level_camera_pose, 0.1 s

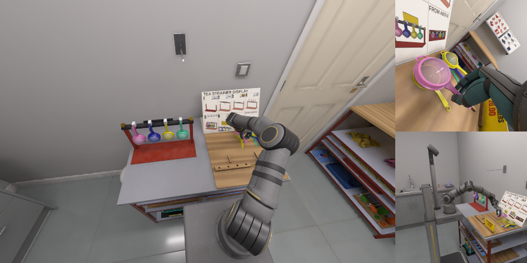R 303 655 556, 6 100 -2, 98 -6 19, 11, tips 13 27 105, 18 50 106, 3 50 105. Base. Head -8 47. Camera 1555, 0 73 68, 100 0 0
R576664389506600498598494519011t500500500i500500500m500500500 B500500500 E500500

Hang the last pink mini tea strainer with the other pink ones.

R560656381531595494584475547000t501510497i500493498m500497499
